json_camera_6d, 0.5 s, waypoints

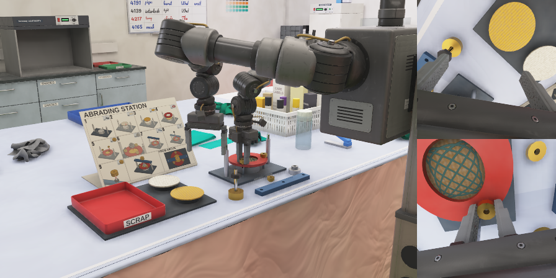R 129 77 1625, 1 96 27, 65 20 -73, 25. L -7 34 1425, 2 96 28, -93 -8 36, 110. Base. Camera 596, -2 -96 -28
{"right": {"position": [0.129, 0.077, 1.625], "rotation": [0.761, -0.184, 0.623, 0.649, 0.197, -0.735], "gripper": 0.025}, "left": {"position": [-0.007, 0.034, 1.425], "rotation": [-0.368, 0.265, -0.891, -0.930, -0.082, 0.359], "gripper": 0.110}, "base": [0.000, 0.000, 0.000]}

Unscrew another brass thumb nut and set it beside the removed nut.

{"right": {"position": [0.130, 0.077, 1.626], "rotation": [-0.360, -0.248, 0.900, 0.933, -0.110, 0.343], "gripper": 0.014}, "left": {"position": [-0.007, 0.034, 1.426], "rotation": [-0.368, 0.265, -0.891, -0.930, -0.082, 0.359], "gripper": 0.110}, "base": [0.000, 0.000, 0.000]}
